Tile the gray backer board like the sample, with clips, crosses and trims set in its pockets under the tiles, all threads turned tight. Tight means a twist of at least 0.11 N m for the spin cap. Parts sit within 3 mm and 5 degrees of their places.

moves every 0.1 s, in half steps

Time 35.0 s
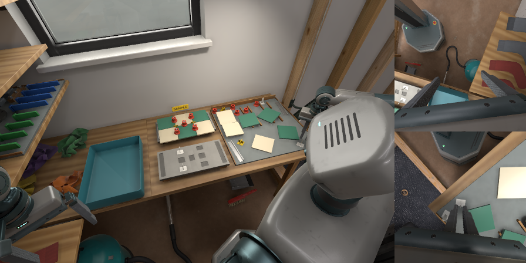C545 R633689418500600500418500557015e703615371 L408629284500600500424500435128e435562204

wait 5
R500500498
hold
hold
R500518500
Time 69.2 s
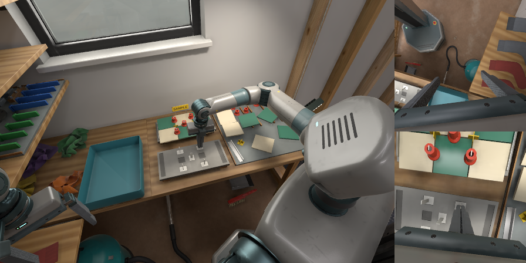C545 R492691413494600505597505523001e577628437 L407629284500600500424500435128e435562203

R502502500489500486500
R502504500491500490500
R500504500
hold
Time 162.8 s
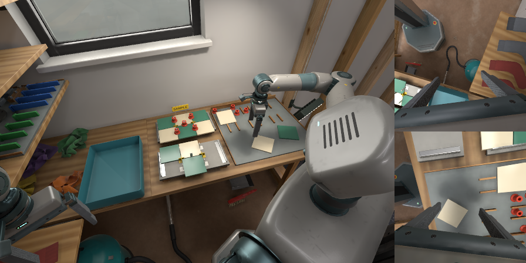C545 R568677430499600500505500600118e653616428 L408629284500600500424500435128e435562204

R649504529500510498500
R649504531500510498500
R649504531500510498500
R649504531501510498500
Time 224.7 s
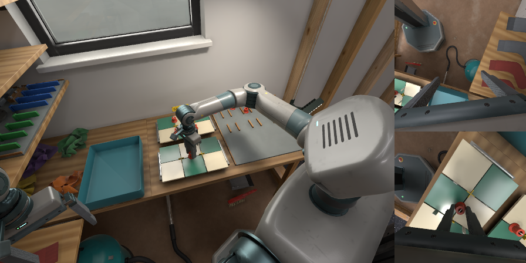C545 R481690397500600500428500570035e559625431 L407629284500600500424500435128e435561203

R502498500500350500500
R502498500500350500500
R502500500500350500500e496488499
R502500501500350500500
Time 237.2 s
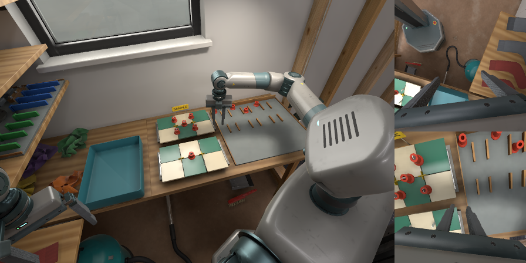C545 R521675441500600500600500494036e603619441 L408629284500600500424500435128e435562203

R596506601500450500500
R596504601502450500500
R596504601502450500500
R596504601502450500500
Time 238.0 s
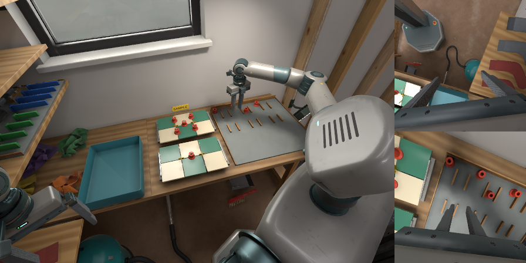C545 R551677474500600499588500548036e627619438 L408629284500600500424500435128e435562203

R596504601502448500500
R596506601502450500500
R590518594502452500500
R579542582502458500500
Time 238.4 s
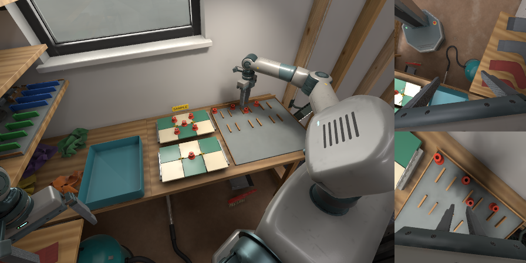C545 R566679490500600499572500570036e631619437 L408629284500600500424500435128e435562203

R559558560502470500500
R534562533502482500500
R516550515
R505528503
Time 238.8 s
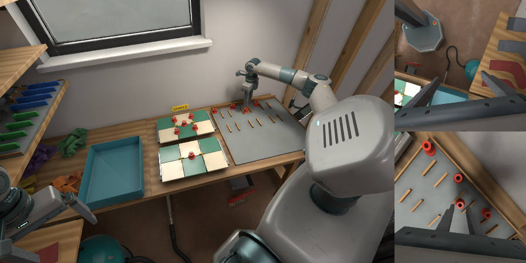C545 R572688496500600500564500577036e632622436 L408629284500600500424500435128e435562203

hold
hold
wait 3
R500496498
R497496497
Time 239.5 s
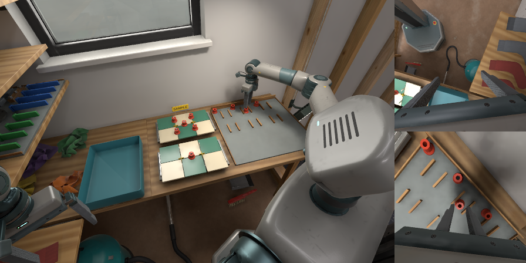C545 R572690496500600500564500577036e632623436 L408629284500600500424500435128e435562204

hold
hold
hold
hold
R501514498
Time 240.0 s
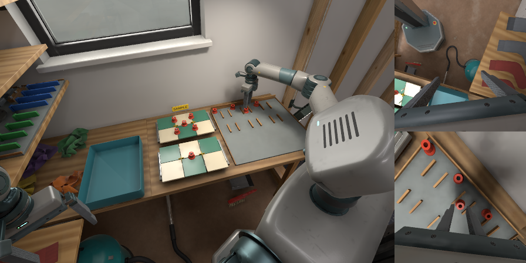C545 R571689496500600500564500577036e632623436 L408629284500600500424500435128e435562204

R503528497
R503540497498498500500
R504540499
R501538498
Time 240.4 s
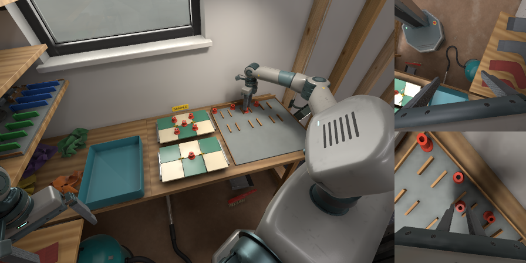C545 R572696496500600499563500577036e632625436 L408629284500600500424500435128e435562204

R501532498
R501522498
hold
hold
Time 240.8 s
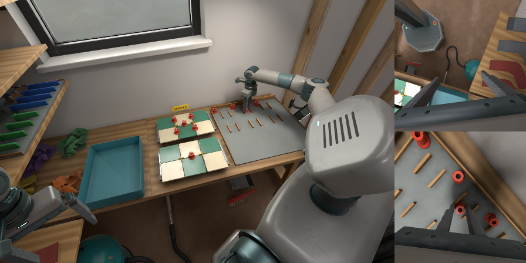C545 R572699496500600499563500578036e632626436 L408629284500600500424500435128e435562204

R500498498502500500464
hold
hold
hold
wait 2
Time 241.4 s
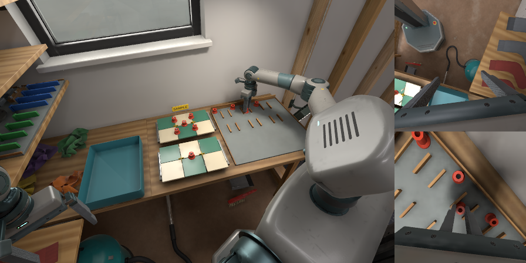C545 R572699496500600500563500578026e632626436 L408629284500600500424500435128e435562204

R502468500
R501436498
R499396496
R493374489498496500500
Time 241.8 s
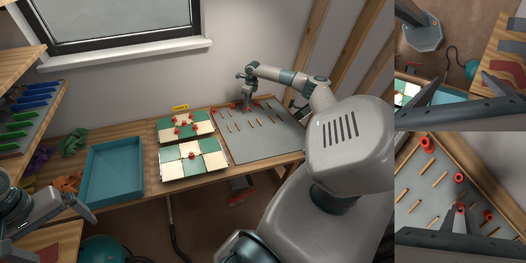C545 R572689496500600500563500578026e633624436 L408629284500600500424500435128e435562204

R471380466498486500500e493452504
R448404438500472500500
R426442411500460500500
R412470395500452500500
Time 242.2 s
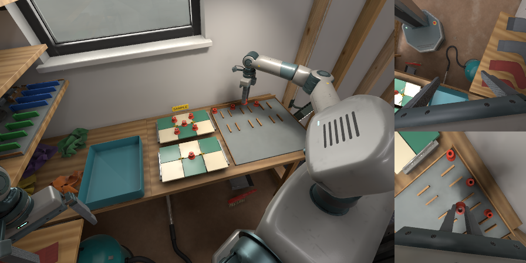C545 R563675486500600501551499586026e632617437 L408629284500600500424500435128e435561204

R406490389498450500500
R404496387498448500500
R404500387498448500500
R403498385498448500500
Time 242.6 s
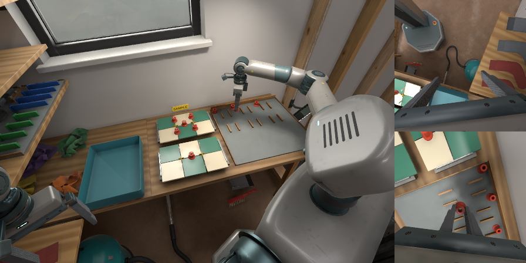C545 R548674469500600500524499597026e627618438 L408629284500600500424500435128e435561204

R403498385498448500500e439498512
R403498385498448500500
R404498387498450500500
R404498387500450500500
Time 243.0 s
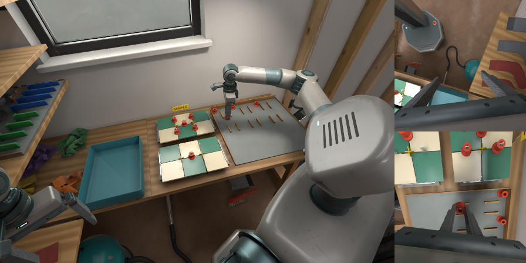C545 R532674451500600500495500600026e617618440 L408629284500600500424500435128e435562204

R404498387500450502500
R404498387500448502500
R404498387498448500500
R404498387498448500500
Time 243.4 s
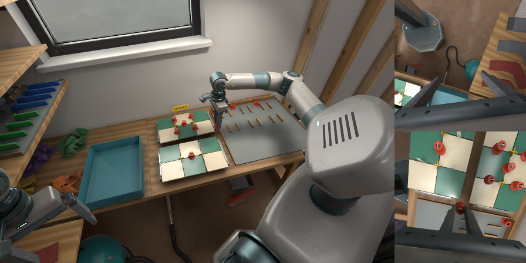C545 R516674432500600500467500594026e602618441 L408629284500600500424500435128e435562204

R406498387498448500500
R406498387498448500500e384498486
R406498387500448500500e380494481
R404498387500448502500
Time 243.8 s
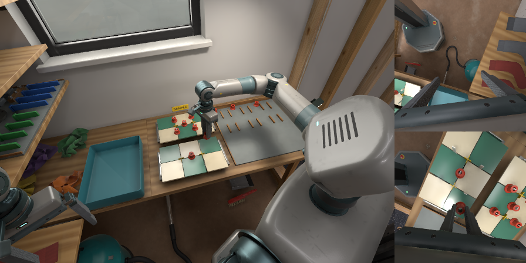C545 R500674414501600500441500581026e583618439 L408629284500600500424500435128e435562203

R404498387500448502500
R404498387499448502500
R406498387498450500500
R406500389498450500500
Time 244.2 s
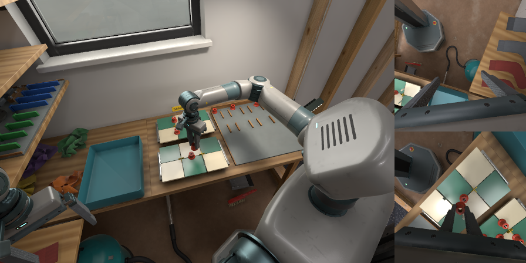C545 R484674396500600500421501561026e563617433 L407629284500600500424500435128e436562204

R411506393500452502500
R418514404500456502500
R443526431500468502500
R468536458
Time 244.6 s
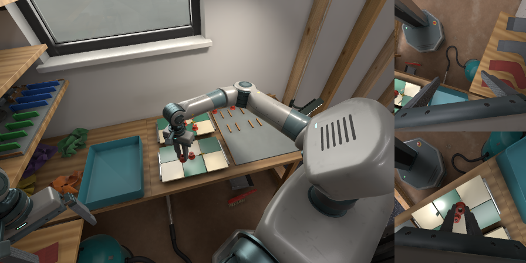C545 R472676383500600500409500542026e546618424 L407629284500600500424500435128e436562204

R488530482500492502500
R499518494
hold
hold
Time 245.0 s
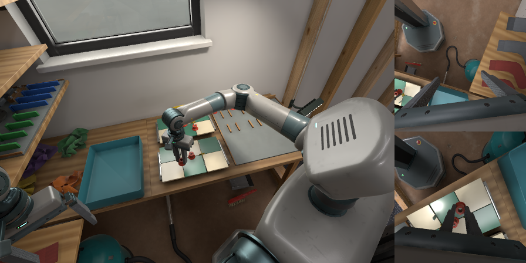C545 R471680381500600500408500539026e544621423 L408629284500600500424500435128e436562204

hold
hold
hold
R505498503
hold
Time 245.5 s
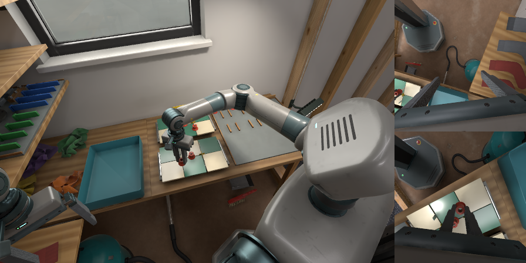C545 R471680381500600500408500539026e544621423 L407629284500600500424500435128e436562204

hold
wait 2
R502504500
R500512498
R500526498
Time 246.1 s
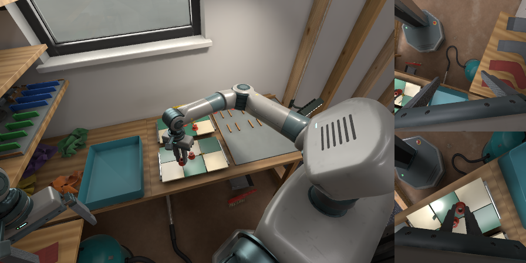C545 R471681381500600500408500539026e544621423 L407629284500600500424500435128e436562204

R501536498
R502534500
R504524499500500500510
R502510501500500500509
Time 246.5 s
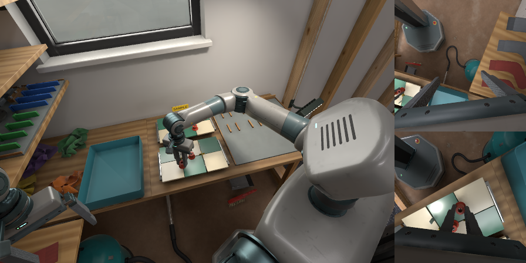C545 R471686381500600500408500539026e544624423 L407629284500600500424500435128e436562204

hold
R502500500
hold
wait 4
R502504500
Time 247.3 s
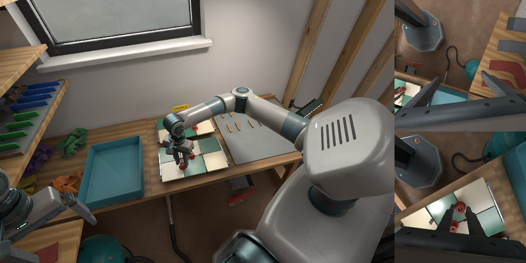C545 R471687381500600500408500539035e544625423 L407629284500600500424500435128e436562204

R502508500
hold
hold
hold
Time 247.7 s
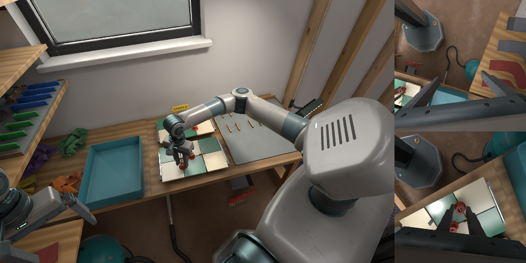C545 R470688381500600500408500539035e544625423 L407629284500600500424500435128e436562204

R504500499500500500489
hold
hold
hold
R502498500500506500500
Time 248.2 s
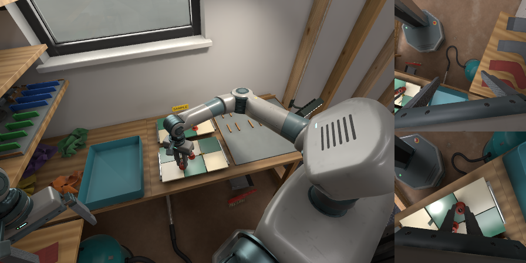C545 R470688381500600500408500539027e544625423 L407629284500600500424500435128e436562204

R502498500498542500496
R502500500498584500500
R502500500500618500500
R502500500500632500500
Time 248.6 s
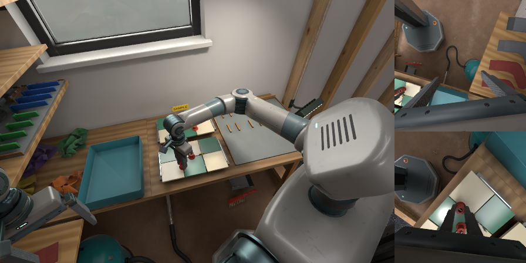C545 R471688381500600500434500575027e544626423 L408629284500600500424500435128e436562204

R502500500500636500500
R502500500500638500500
R502500500500638500500
R502500500500638500500
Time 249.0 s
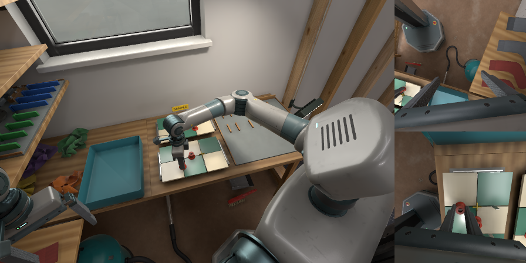C545 R471688381501600500494500600027e544628422 L408629284500600500424500435128e436562204

R502500500500638502500
R502500500500638502500
R502500500500638502500
R502500501500638500500
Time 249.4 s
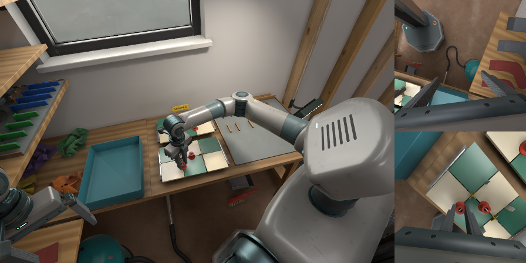C545 R471688380500600500572500569027e544630422 L408629284500600500424500435128e436562204

R502500501500638500500
R502500500500638500500
R502500500500638500500
R502500500500638500500
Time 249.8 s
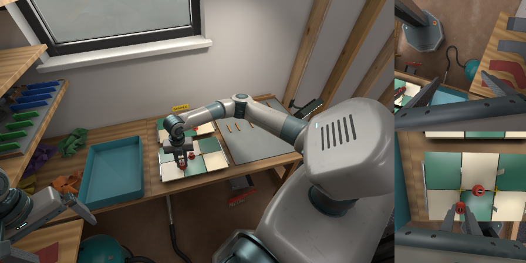C545 R471689381500600500600500500027e544632422 L407629284500600500424500435128e436562204

R502500500500638500500
R502500500500630500500
R502500500500596500500
hold
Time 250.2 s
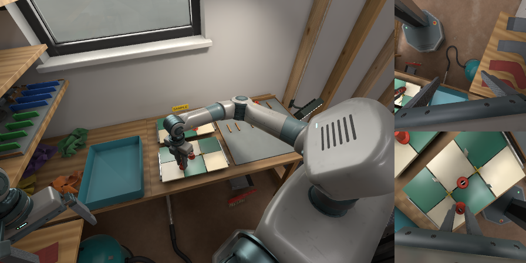C545 R470689381500600500579499439027e544635421 L407629284500600500424500435128e436562204

hold
hold
hold
hold
R502498500500500502510
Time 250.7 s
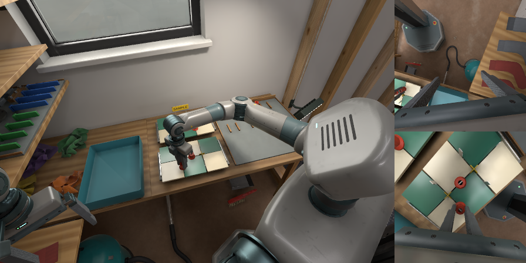C545 R470689381500600500576499435027e544635421 L408629284500600500424500435128e436562204

R502498500500500502508
hold
hold
R504498501500476500500
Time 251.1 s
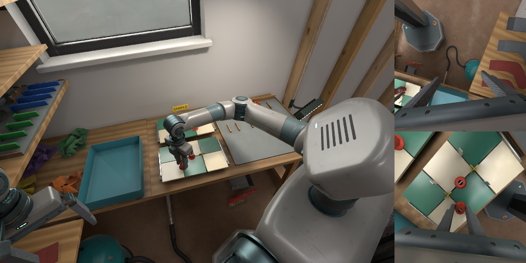C545 R470689380500600500576500435035e544635421 L407629284500600500424500435128e436562204

R504498501500432500500
R502498501500390500500
R502498500500364500500
R502498500500354500500
